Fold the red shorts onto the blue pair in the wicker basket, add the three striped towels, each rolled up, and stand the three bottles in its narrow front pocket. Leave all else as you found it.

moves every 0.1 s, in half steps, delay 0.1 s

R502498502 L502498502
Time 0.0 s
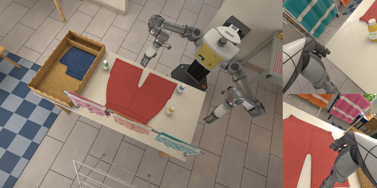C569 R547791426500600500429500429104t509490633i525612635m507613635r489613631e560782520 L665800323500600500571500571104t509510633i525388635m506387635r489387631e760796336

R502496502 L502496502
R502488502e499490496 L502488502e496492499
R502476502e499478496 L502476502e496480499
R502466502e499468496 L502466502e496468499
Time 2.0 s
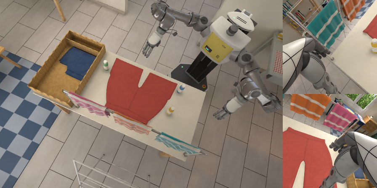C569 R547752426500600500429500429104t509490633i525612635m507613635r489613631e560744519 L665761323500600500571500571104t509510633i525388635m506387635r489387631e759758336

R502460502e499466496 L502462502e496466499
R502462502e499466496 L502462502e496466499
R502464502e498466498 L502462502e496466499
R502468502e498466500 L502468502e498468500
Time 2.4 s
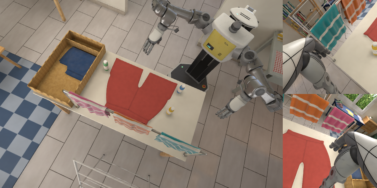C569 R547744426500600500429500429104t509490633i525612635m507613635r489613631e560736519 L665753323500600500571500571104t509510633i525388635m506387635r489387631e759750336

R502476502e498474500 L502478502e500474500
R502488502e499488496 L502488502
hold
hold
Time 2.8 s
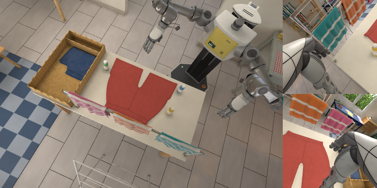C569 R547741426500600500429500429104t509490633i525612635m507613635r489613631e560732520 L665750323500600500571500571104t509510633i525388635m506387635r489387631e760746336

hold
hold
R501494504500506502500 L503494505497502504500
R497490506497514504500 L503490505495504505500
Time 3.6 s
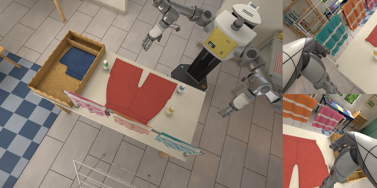C569 R544738427495600499417495445104t509490633i525612635m507613635r489613631e560729519 L665747323491599493574511566104t509510633i525388635m506387635r489387631e765747337

R491484507497530508500 L504486503490506513500
R491484507497530508500e506476487 L503486505490508513500
R489484508499530508500e510464489 L503484505490508513500
R489482508499530508500e510464489 L506484503490506513500
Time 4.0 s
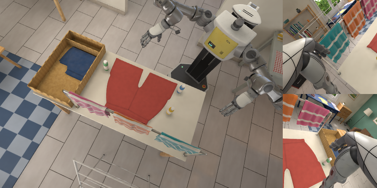C569 R542735428490599499406490466104t509490633i525612635m507613635r489613631e562723517 L665744323481597486576523561104t509510633i525388635m506387635r489387631e770748339

R491484507497530508500e510464487 L506486503490506513500
R491484507497528506500e512464486 L503486505490506513500
R489484508499528506500e512466484 L503486505490508513500
R489484507499530508500e513466480 L504484503490508513500
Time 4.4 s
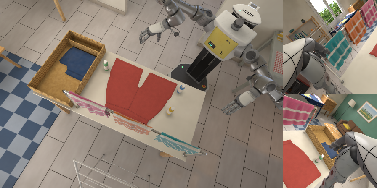C569 R539732429485599500402485488104t509490633i525612635m507613635r489613631e564715515 L666741324471594480576535555104t509510633i525388635m506387635r489387631e775750341

R491484507499530508500e513466478 L504484503492506513500
R491484507497528508500e513468480 L504486503490506513500
R493488507497522506500e511476481 L503490505493506509500
R495490505499516504500e508484483 L501492504495504507500
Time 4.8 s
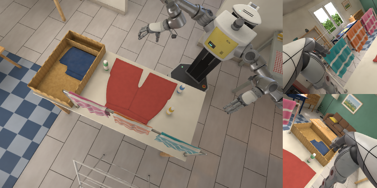C569 R537729430480598502402480509104t509490633i525612635m507613635r489613631e567708512 L666738323462589475575545548104t509510633i525388635m506387635r489387631e779753342

Re504492486
R497498504500502502500 L502496502
R499500504
hold
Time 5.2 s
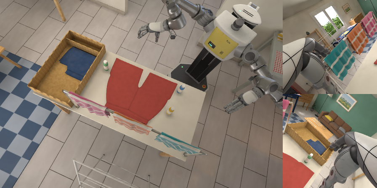C569 R536729430479598502403479513104t509490633i525612635m507613635r489613631e568707511 L666738323460588475574547548104t509510633i525388635m506387635r489387631e779754343

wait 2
L501498504
R501498504
L501496504
R501496504
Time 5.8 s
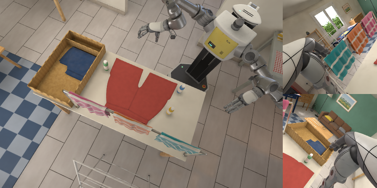C569 R536729431479598502403479512104t509490633i525612635m507613635r489613631e568707511 L666737324460588475574547548104t509510633i525388635m506387635r489387631e779754343

hold
hold
B502498499
B507493495
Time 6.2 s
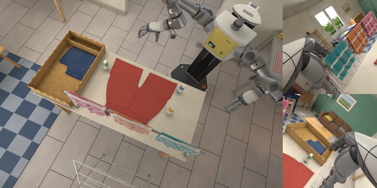C569 R536728431479598502403479513104t509490633i525612635m507613635r489613631e567707511 L666737324460588475574547548104t509510633i525388635m506387635r489387631e779754342

B514486490
B521478485
B528471480
B534465476
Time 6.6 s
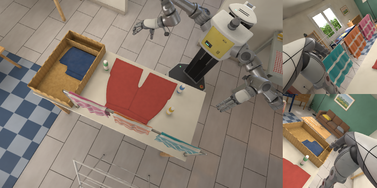C569 R521728439479598503404479517104t509490633i525612635m507613635r489613631e556707518 L646737326459588477576547544104t509510633i525388635m506387635r489387631e759754340

B538460472
B541455469
B544453468
B545452468
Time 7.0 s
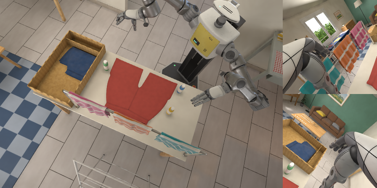C569 R491728458479598505406479526104t509490633i525612635m507613635r489613631e533707533 L605737334457588481580547537104t509510633i525388635m506387635r489387631e720754337

B544452467
B543454468
B541456470
B538460472
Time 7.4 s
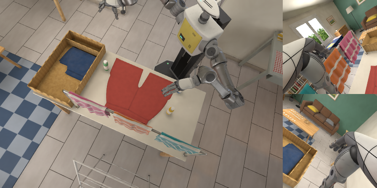C569 R461729481480598507409479535104t509490633i525612635m507613635r489613631e511707552 L562737347456588485583547529104t509510633i525388635m506387635r489387631e678754339

B533465476
B527472480
B521479485
B514486490
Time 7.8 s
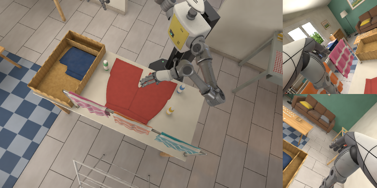C569 R443729498481598508411479540104t509490633i525612635m507613635r489613631e498707565 L535737357455588487585547524104t509510633i525388635m506387635r489387631e651754342

B506493495
hold
hold
hold
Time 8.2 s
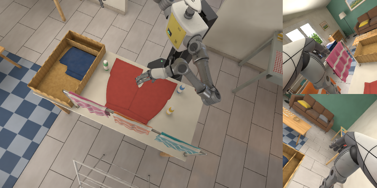C569 R442728500480598508411479541104t509490633i525612635m507613635r489613631e496707567 L533737359455588488585547523104t509510633i525388635m506387635r489387631e647754342

hold
hold
hold
hold
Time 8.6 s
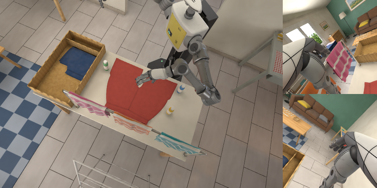C569 R441729500481598509411479541104t509490633i525612635m507613635r489613631e496707566 L533738358455588488585547523104t509510633i525388635m506387635r489387631e647754342

hold
R504498503
hold
R500502500
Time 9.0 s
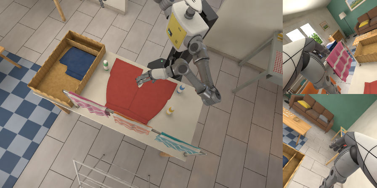C569 R442728500481598509411479541104t509490633i525612635m507613635r489613631e496707566 L533737358455588488585547523104t509510633i525388635m506387635r489387631e647754342

R503506496498498498500
R505516491497494493500
R508526485495490489500
R509536477492486487500e494514501
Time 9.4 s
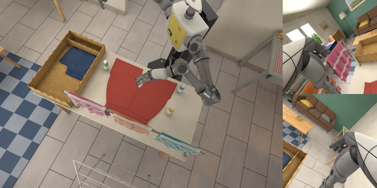C569 R442732497485599506409484538104t509490633i525612635m507613635r489613631e495709566 L533737358455588488585547523104t509510633i525388635m506387635r489387631e647754342

R512546469490482482500e492516499
R519554464487480478500e490522501
R526560457481478475500e488526500
R533564452478478471500e488530502
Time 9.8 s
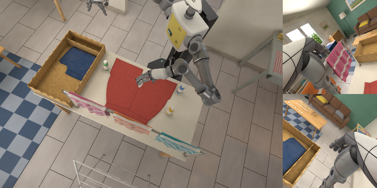C569 R447744488500600495403501524104t509490633i525612635m506613635r489613631e493713567 L533737358455588488585547523104t509510633i525388635m506387635r489387631e647754342

R542566447475478466500e488534502
R549564442469478463500e487538504
R555558439463480460500e485546506
R559550438460482456500e485548506
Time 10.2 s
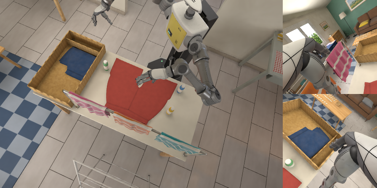C569 R458758474529593477405531505104t509490633i525612635m506613635r489613631e491721568 L533737358455588488585547523104t509510633i525388635m506387635r489387631e647754342

R560540436454486453500e487548506
R556526435449494450500e488554510
R548510436445502446500e490558513
R531498440441510443500e492560515
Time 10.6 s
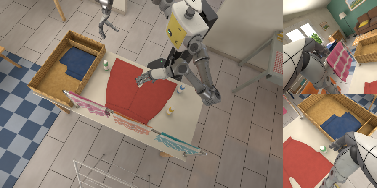C569 R471763458560563451423561483104t509490633i525612635m506613635r489613631e488731570 L533737358455588488585547523104t509510633i525388635m506387635r489387631e647754342

R507488449439520443500e493566517
R480480459442530441500e497564520
R454478469444540437500e499562518
R436480481449546432500e501562518
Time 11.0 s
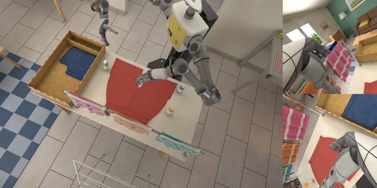C569 R468757447562507422449579466104t509490633i525612635m506613635r489613631e488743574 L533737358455588488585547523104t509510633i525388635m506387635r489387631e647754342

R437478489456546425500e502560516
R453466487464538416500e499548506
R476454482469526407500e497534495
R493454477472516399500e495528489
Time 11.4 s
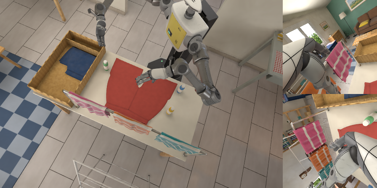C569 R456748443527456414491587452104t509490633i525612635m506613635r489613631e488752576 L533737359455588488585547523104t509510633i525388635m506387635r489387631e647754342

R499462478477510394500e494526487
R499480480483506393500e497524490
R499500480488504389500e496524487
R505518479494500388500e496522487
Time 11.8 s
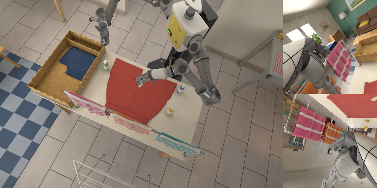C569 R453743438477443421553561441104t509490633i525612635m506613635r489613631e487756574 L533737358455588488585547523104t509510633i525388635m506387635r489387631e647754342

R514530476497496394500e496524485
R520530475499496405500e496518485
R520522477506500418500e496514485
R505532477520506430500e496506485
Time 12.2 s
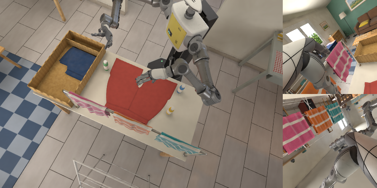C569 R454751432446473420581510442104t509490633i525612635m506613635r489613631e487761572 L533737358455588488585547523104t509510633i525388635m506387635r489387631e647754342

R487552480538510443500e493490477
R479568489553512451500e490476472
R484576502557510454500e490470472
R498572514557508456500e492470475
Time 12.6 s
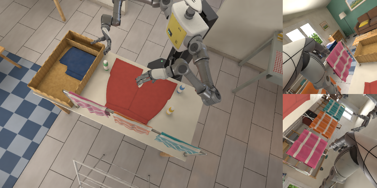C569 R450767429439524425577499437104t509490633i525612635m506613635r489613631e485758567 L533737358455588488585547523104t509510633i525388635m506387635r489387631e647754342

R515562524557504458500e492474473
R526550532554500459500e492476471
R537542538550496461500e492478471
R544530543548494462500e494482471
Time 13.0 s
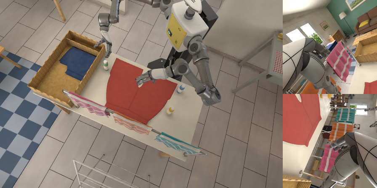C569 R456782436453568444577501436104t509490633i525612635m506613635r489613631e484752562 L533737358455588488585547523104t509510633i525388635m506387635r489387631e647754342

R550520546547492466500e496482473
R552508546543490470500e494480471
R550500546538490471500e494480471
R548494547536488475500e497484477
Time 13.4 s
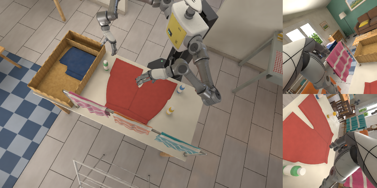C569 R468786447475591467582502442104t509490633i525612635m506613635r489613631e483748558 L533737358455588488585547523104t509510633i525388635m506387635r489387631e647754342

R544490547533486479500e496486473
R538486542529488480500e496486473
R535484539527488484500e497486477
R529482536522488487500e497490479
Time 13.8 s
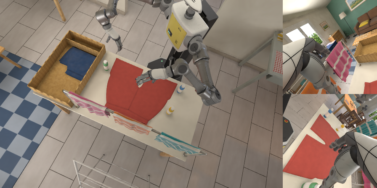C569 R477784457491599486587501451104t509490633i525612635m506613635r489613631e483745555 L533737358455588488585547523104t509510633i525388635m506387635r489387631e647754342

R524482532518490488500e498492484
R519486525516492490500e498496484
R513488520513494494500
R510490516509496495500
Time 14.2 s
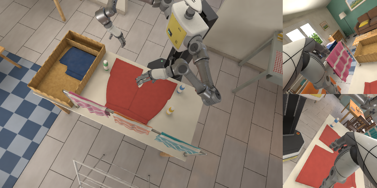C569 R482780463498600498590501457104t509490633i525612635m506613635r489613631e483743554 L533737358455588488585547523104t509510633i525388635m506387635r489387631e647754342

R507494509505498497500
hold
hold
hold
hold
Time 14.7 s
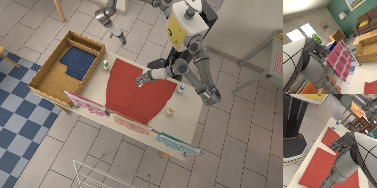C569 R483780464500600500591500458104t509490633i525612635m506613635r489613631e483742553 L533737358455588488585547523104t509510633i525388635m506387635r489387631e647754342

R501504504t500502501i500497501m500497500r500497500 L488510500500502498500t500497501i500503501m500503500r500503500
R499510504t501506501i500494501m500494500r500494500 L470526496501506494500t501494501i500506501m500506500r500506500
R497518504t501509500i500491500m500491500r500491500 L453544491499510490500t501491500i500509500m500509500r500509500
R497524504t502510500i500490499m500490500r500490500 L441556490500510488500t502490500i500510500m500510500r500510500
R497528504500498500500t502510500i500491499m500489500r500489500 L437562491501512490500t502491499i500509499m500511500r500511500
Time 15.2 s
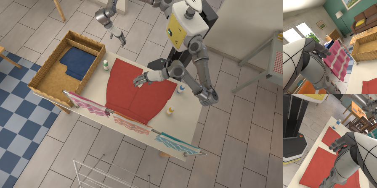C569 R482783464500600500591500458090t510498634i525603636m506605635r489605631e483745554 L525745356459591491589542518090t510502634i525396636m506395635r489395631e638758341

R497528504t502510500i500491500m500489500r500489500 L439564491501512490500t502490500i500509500m500511500r500511500
R500530502t502510500m500489500r500489500 L441564492500512488500t502490500i500510500m500511500r500511500
R500532502t501504500i500494500m500495500r500495500 L443564492500512488500t501494500i500505500m500505500r500505500
R497532504t501504500i500495500m500496500r500496500 L442564494499512490500t501496500i500504500m500504500r500504500
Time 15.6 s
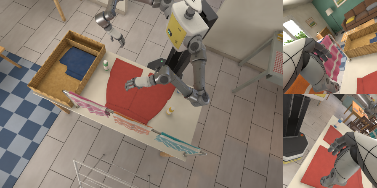C569 R482790464500600500591500459066t512510634i525593635m506591635r489591631e482749553 L512760354468595495594533510065t512490634i525409636m506409635r489409631e626764342

R497534504t500503500i500498500m500499500 L442568494499512490500t500497500
R498536502t501512499i500495500m500496499 L446568494502512488500t500490500i500506500m500504500
R498536502t500501500i500499500m500499500 L448568495502512488500t500499500i500501500m500501500
R498536502i500499500e498514498 L448568497499510490500
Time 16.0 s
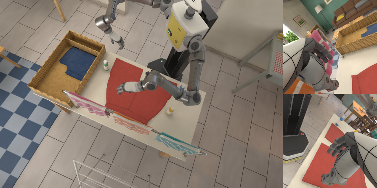C569 R481798464500600500591500459054t513518634i525588635m506588635r489589631e482753554 L499775352477597499597523501054t513483634i525413636m506412635r489411631e614770344

R500538502 L450570499499510490500
R498538502 L452570499499512490500
R498538500 L454572499499510490500
R500542500 L454574499499508492500
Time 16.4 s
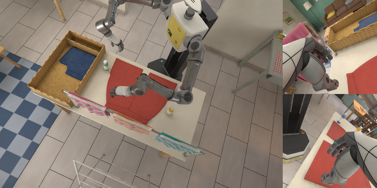C569 R480807464500600500591500459059t513514634i525588635m506588635r489589631e482757553 L488791352485599501599515493058t513486634i525412636m506412635r489411631e602775348

R500544500 L456574500497508493500
R498546500 L459576502497508493500
R498548500 L459576502499506494500
R498550500 L459578502499506494500
